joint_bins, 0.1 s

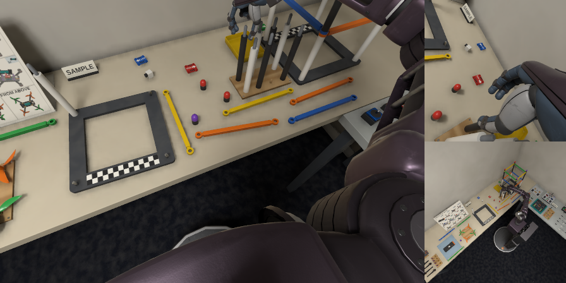R joints 92 66 -84 90 95 -61 -6, 546 -295 998, 0 0 -100, 87 50 0, 34, tips 13 16 105, 20 62 105, 5 63 105, -8 34 55, -18 33 50. Torso joints 621. Base. Head -23 60. Camera 112 -29 1324, 45 -19 -87, -39 -92 0

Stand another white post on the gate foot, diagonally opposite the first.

127 130 129 123 132 126 120 109 128 128 128 128 128 128 128 128 128 128 128 128 128 128 128 127 128 128 128 128 128
